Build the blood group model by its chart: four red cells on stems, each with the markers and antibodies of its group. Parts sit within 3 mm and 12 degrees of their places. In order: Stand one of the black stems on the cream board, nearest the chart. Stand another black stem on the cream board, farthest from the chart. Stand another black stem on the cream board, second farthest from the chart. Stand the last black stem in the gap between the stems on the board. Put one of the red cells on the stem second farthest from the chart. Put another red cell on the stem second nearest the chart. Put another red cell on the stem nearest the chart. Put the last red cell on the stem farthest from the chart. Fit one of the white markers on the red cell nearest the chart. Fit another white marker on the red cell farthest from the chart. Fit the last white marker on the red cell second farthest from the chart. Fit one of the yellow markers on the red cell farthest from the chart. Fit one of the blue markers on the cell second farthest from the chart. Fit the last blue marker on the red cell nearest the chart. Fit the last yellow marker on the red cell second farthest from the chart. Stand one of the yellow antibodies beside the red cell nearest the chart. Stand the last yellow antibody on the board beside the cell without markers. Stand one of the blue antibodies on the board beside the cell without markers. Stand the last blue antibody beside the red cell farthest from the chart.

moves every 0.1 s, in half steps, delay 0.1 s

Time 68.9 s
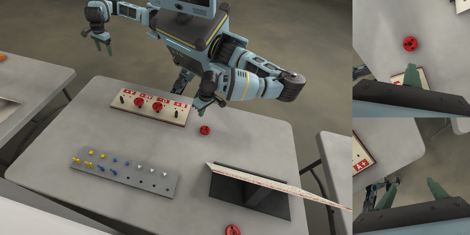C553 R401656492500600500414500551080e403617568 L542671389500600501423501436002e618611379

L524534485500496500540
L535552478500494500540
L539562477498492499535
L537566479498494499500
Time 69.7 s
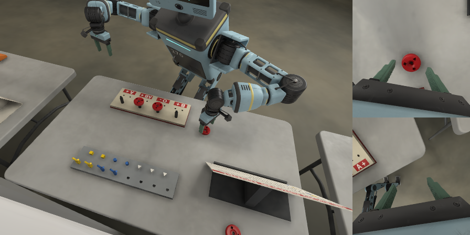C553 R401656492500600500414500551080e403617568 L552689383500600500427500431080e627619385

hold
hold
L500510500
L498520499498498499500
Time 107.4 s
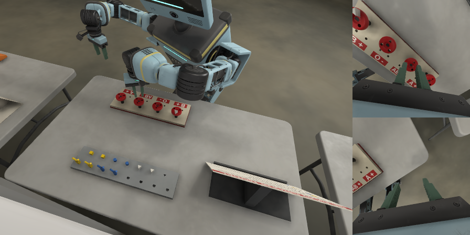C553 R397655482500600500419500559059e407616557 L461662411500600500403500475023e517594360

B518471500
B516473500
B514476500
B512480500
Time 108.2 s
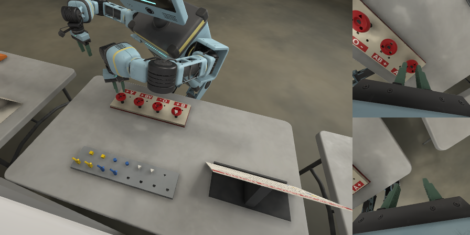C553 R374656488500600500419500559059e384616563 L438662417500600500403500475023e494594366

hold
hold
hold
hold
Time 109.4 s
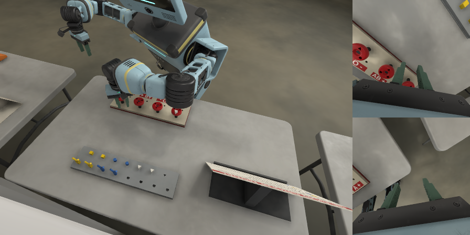C553 R374655488500600500419500559059e383616564 L447667392500600500403500475030e512600354

L544526382
L544526382
L546528382
L544528382e554520491
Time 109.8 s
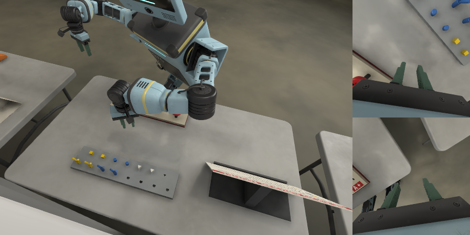C553 R374655488500600500419500559059e383616564 L456673366500600501403500475030e530605348

L544530382e546516494
L543530384
L542532394
L535532408
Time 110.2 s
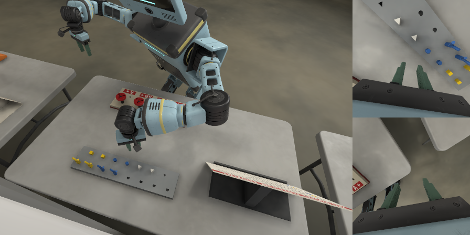C553 R374656488500600500419500559059e383616563 L466680341499600501403500475030e541610347

L522530440
L510524470
L504512489
L501504498501500498500
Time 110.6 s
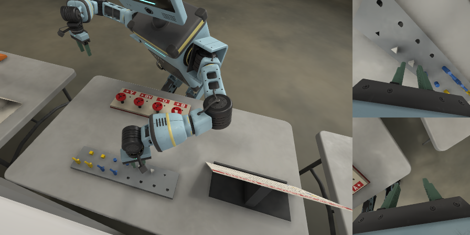C553 R374655488500600500419500559059e383616563 L471686327499600500403499475030e543614346

hold
hold
hold
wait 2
L501500503
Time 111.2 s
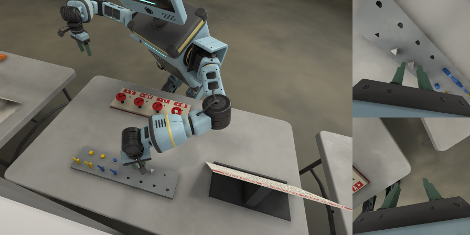C553 R374655488500600500419500559059e383616563 L471686326500600501403500475030e543615346

hold
hold
hold
L499510502499500502500
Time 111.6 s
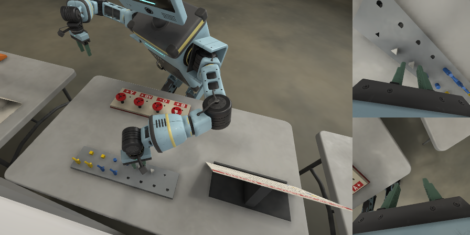C553 R374655488500600500419500559059e383616563 L471686327500600501403500475030e543615346

L499520504
L499528504
L497528501
L500520500
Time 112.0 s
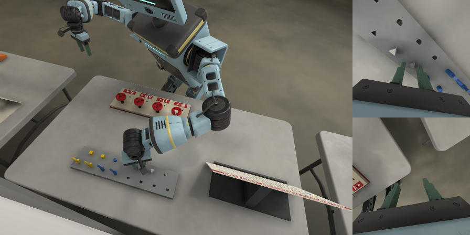C553 R374655488500600500419500559059e383616563 L471691327499600501403499475030e543616346

L500508500500500500470
hold
L500500500
hold
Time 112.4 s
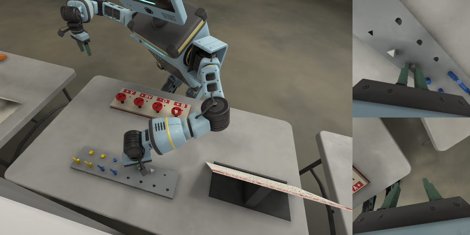C553 R374655488500600500419500559059e383616563 L471693327499600501403499475014e542617346

L500498500
L500482500e504486501
L499464504e504478501
L490454522
L480454546
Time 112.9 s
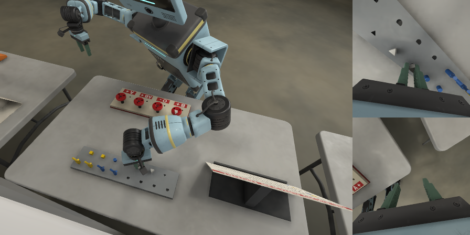C553 R374655488500600500419500559059e383616563 L471689327499600500403499475014e543615346

L470450572
L461444590
L458444600e466466506
L457446602e461460508
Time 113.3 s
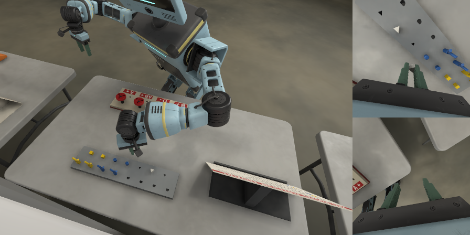C553 R374655488500600500419500559059e383616563 L465678342499600500403499475014e540610347

L457448604
L459448604
L459452602500502500500
L459454598
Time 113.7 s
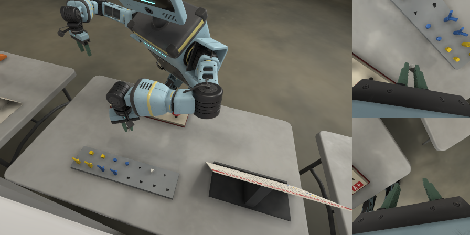C553 R374655488500600500419500559059e383616563 L456666364500600500403500475014e530602349

L457462602e432468526
L455472609e426468532
L454490613e418478538
L454506611e416486542
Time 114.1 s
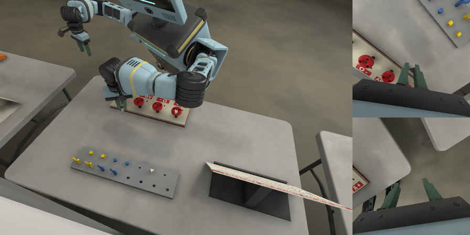C553 R374655488500600500419500559059e383616563 L445657390500600500403500476014e511594357

L455524609502502501500
L456536606
L463546591
L470548572
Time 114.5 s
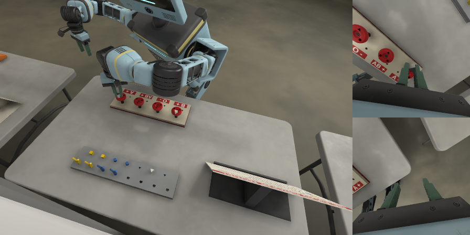C553 R374655488500600500419500559059e383616563 L437662411500600500403501476014e496595364

L482544540
L493532515
L499518502e497502501
hold
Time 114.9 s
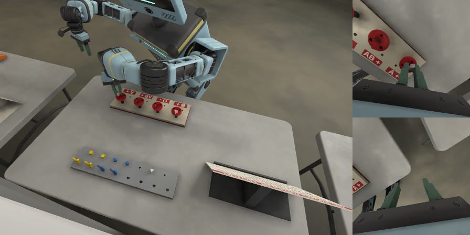C553 R373655488500600500419500559059e383616563 L433671421500600500403500476014e487600370

hold
hold
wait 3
L501500498
hold
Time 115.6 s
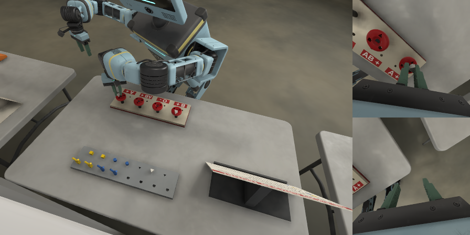C553 R374655488500600500419500559059e383616564 L433672421500600501403500476014e487599370

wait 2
L500502500
L500506500498502499500
L500508500
L500510500500502500500
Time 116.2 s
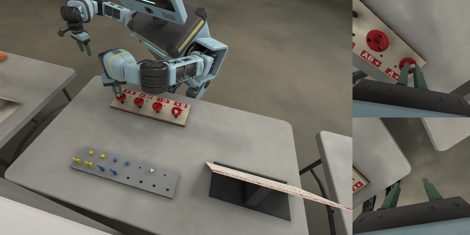C553 R374655488500600500419500559059e383616564 L433672421500600500403500477014e487599370

L500512500
L501512498
L500510500
L500512500
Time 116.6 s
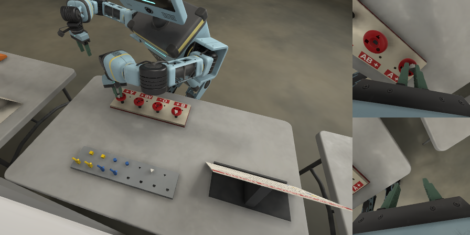C553 R374655488500600500419500559059e383616564 L433675421500600500402500478014e487601370

L500512500
L500512500
L500510500
hold
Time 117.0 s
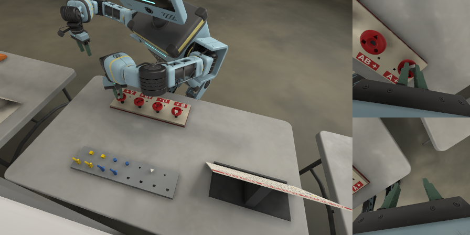C553 R374655488500600500419500559059e383616564 L433677421500600500403500478014e486602370

hold
L500502500500500500510
L500502500500500500509
hold
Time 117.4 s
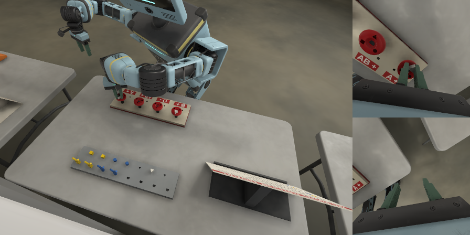C553 R374655488500600500419500559059e383616564 L433678421500600500403500478021e486602370

hold
L500494500
L500480500
L504466493500500500507
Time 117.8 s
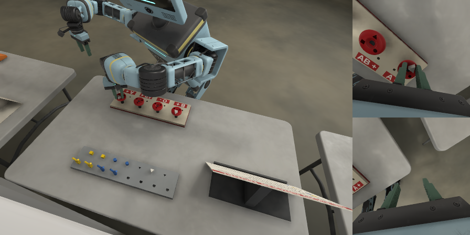C553 R374655488500600500419500559059e383616564 L433676421500600500403500478023e487602370

L515464473
L528468448
L542472419
L553476400501498498500e590486446
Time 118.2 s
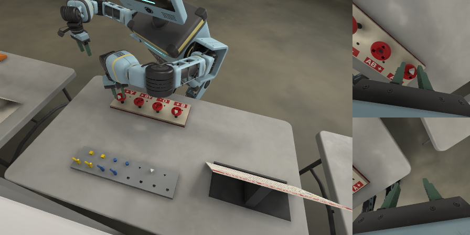C553 R373655488500600500419500559059e383616564 L437669413500600500402500478030e492599366

L560480391
L560486391
L560492389
L560498389500498500500e599510468
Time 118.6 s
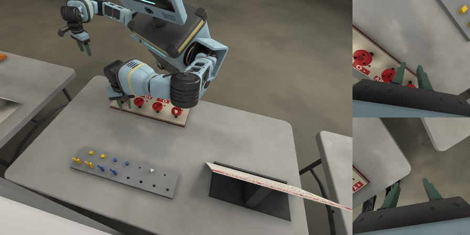C553 R374655488500600500419500559059e383616564 L452666386500600500403500477030e519599352

L558508395e592514476
L556520396e582518483
L556530396
L556534394
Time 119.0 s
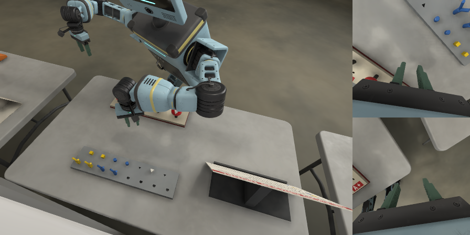C553 R374655488500600500419500559059e383616564 L462669366500600501403500476030e534601349

L559536393498498499500
L559538393
L556540394e548520501
L555540398500498500500
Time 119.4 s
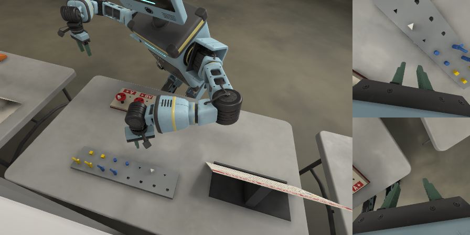C553 R374655488500600500419500559059e383616564 L475677343499600500403500475030e549608347

L549538409
L540538425
L526534454
L511524479
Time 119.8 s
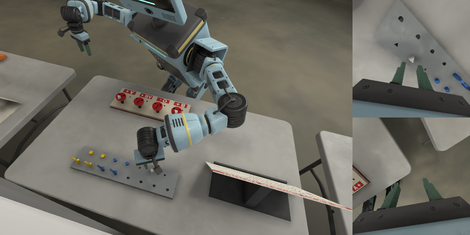C553 R374655488500600500419500559059e383617563 L485685324499600501403499474030e556613347

L503512492
hold
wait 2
L500500500
L500506500
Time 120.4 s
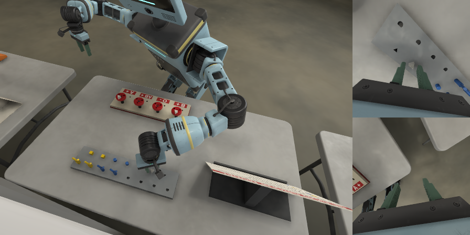C553 R374655488500600500419500559059e383617563 L485688323499600500403499474030e556614347

L499522502
L499532502
L500524500
L498510499500500500470
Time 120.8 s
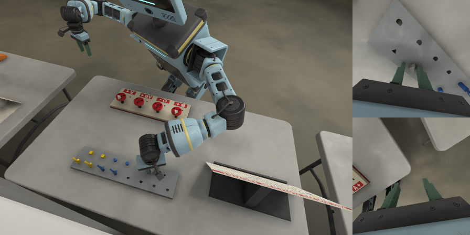C553 R374655488500600500419500559059e383617563 L485692323499600500403499474030e555616347

hold
hold
hold
L500494500
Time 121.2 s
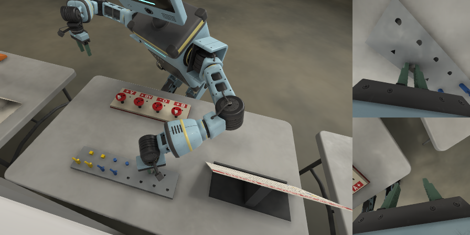C553 R374655488500600500419500559059e383617563 L485693323499600500403499474014e555616347

L500478500
L498462506
L493458527e508476501
L485456552
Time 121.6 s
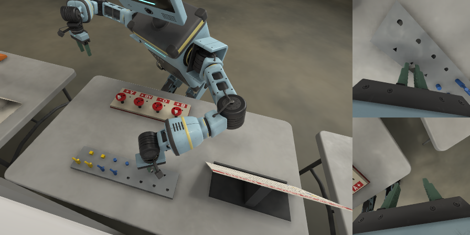C553 R374655488500600500419500559059e383617563 L485687324499600500403499474014e556615347

L476454578
L470452595
L469450604
L468450607e477470501
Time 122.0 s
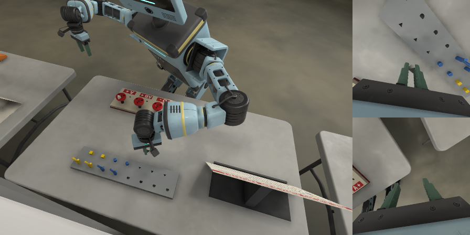C553 R374656488500600500419500559059e383616563 L480677342499600500403499475014e556610348

L469456606e464470501
L470458602e460472501
L475464587e459472503
L476470576
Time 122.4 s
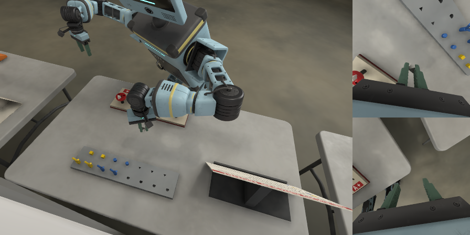C553 R373655488500600500419500559059e383616563 L473666366500600500403500475014e546602348

L475470580502502501500
L473472592
L469478604e430464514
L465490611
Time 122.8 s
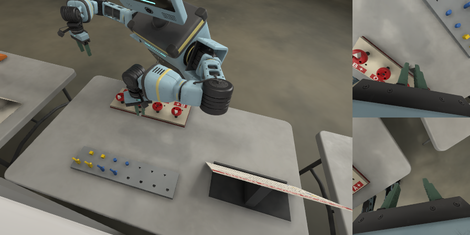C553 R374655488500600500419500559059e383616563 L468661383500600500403500476014e538598349

L464508613
L469530606
L475548589502502501500e413502528
L480550565e431510523
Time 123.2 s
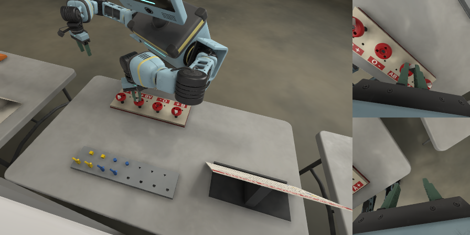C553 R373655488500600500419500559059e383616563 L461666408500600500403500476014e513594356

L490544535
L497530509500500500500
L500516500
hold
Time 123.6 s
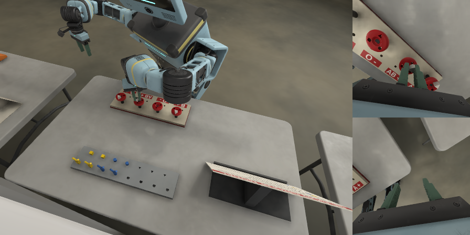C553 R374655488500600500419500559059e383616563 L459672413501600500403501476014e507597357

hold
hold
L501502498
L501504498500498500500
L501508498
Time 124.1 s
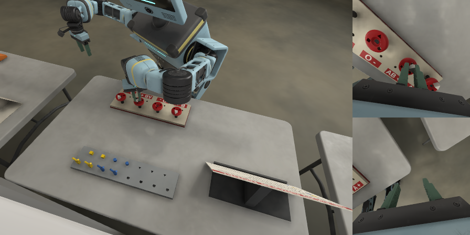C553 R374655488500600500419500559059e383616564 L459673413501600500403501476014e507597357

L500510500500498500500
L500512500
L500512500
L502512501
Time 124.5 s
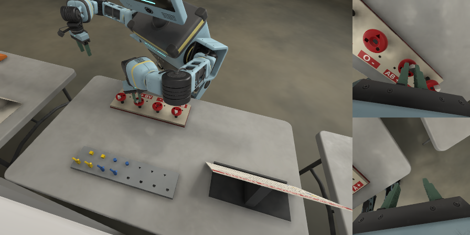C553 R374655488500600500419500559059e383616564 L459675413501600500403501475014e507598357

L502510501
L500510500
L500508500
L500504500
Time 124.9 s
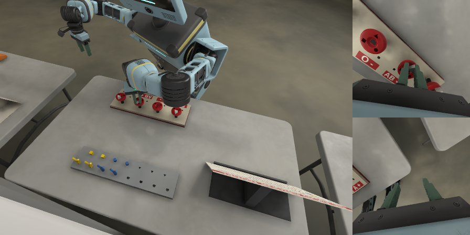C553 R374655488500600500419500559059e383616564 L459678413501600500403501475014e506600357

hold
L500502500
L500502500500500500510
L500502500500500500509
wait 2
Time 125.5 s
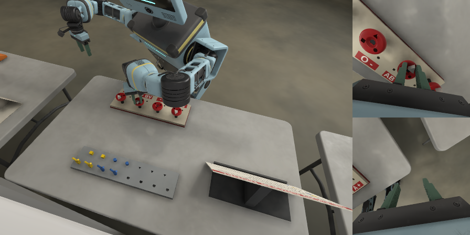C553 R374655488500600500419500559059e383616563 L459678413501600500403501475023e506600357

hold
L500490500
L500472500500500500505
L494454487500502500500
L485440470500508500500
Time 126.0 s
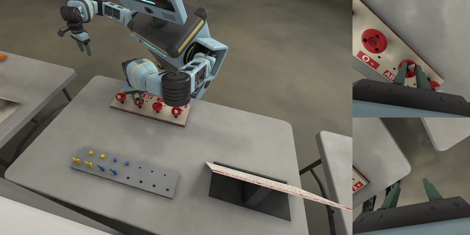C553 R373655488500600500419500559059e383616563 L459675413501600500403501475028e507599357

L474442441500514500500e534478492
L460456411500518500500e535490489
L455482394500520500500e525512487
L453508387498522499500e515526486
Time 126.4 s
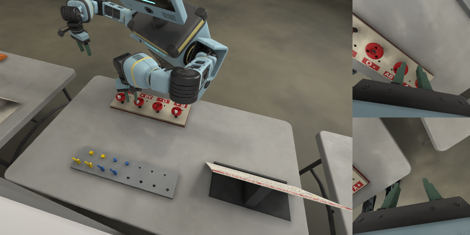C553 R374655488500600500419500559059e383616564 L454664401500600500401500484028e514595355

L453526387498522499500e504534489
L453536389498522499500e494532494
L454542392497524501500
L453542394499524502500
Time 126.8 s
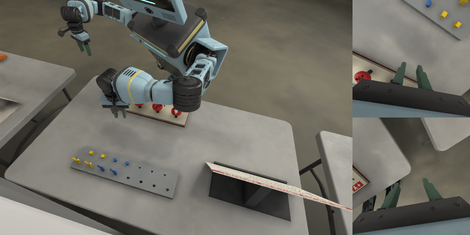C553 R374656488500600500419500559059e383616563 L443668376501600501400501500028e515601353

L453544394500522500500
L453546394497522501500
L457546403497522501500
L461544415497518501500
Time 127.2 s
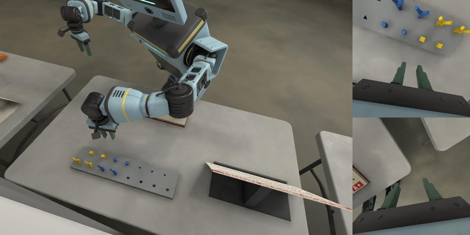C553 R374655488500600500419500559059e383616563 L433677353500600501402500518028e509610354

L472540440497512501500
L482534466
L492522487
hold
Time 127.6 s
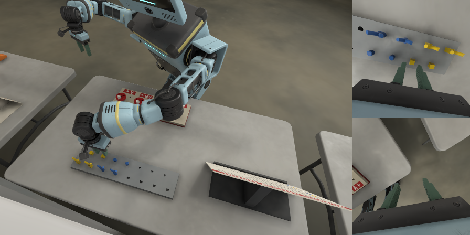C553 R373655488500600500419500559059e383616563 L427686339500600501404499526028e501618357

hold
hold
hold
L498522499
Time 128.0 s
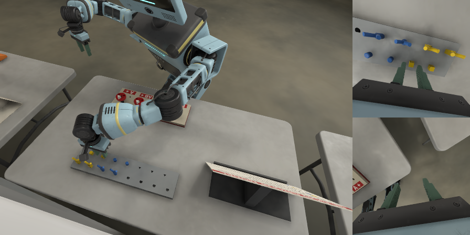C553 R374655488500600500419500559059e383616563 L427687339499600500404499526028e501619357

L498538499502500501500
L500532500
L500512500500500500472
hold
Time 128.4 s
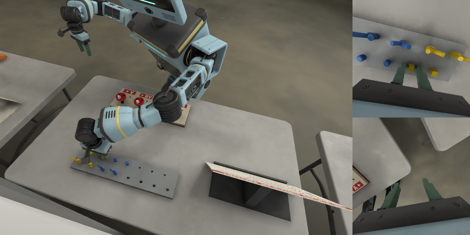C553 R373656488500600500419500559059e383616563 L427693339499600501404499526027e500622357

hold
hold
L500498500
L500482500
L501466504
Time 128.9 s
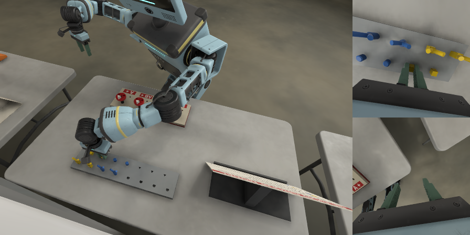C553 R374655488500600500419500559059e383616563 L427693339499600501404499526013e500622358

L503458522e515468494
L508458547e518462491
L508454577
L512454597
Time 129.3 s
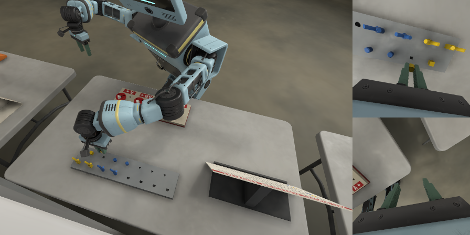C553 R374655488500600500419500559059e383616563 L428684344499600500404499527013e502616356

L512452608
L515456613
L515458613
L512456614e489462513
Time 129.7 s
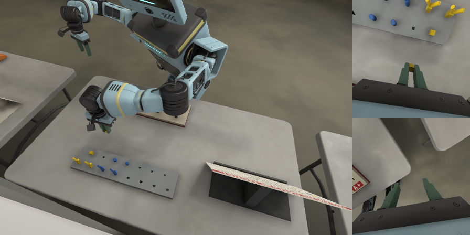C553 R374655488500600500419500559059e383616563 L431674366499600500404499527013e506608355

L512458614e484460518
L514460616503502499500e475462523
L514464616e470470526
L513472618e465474530
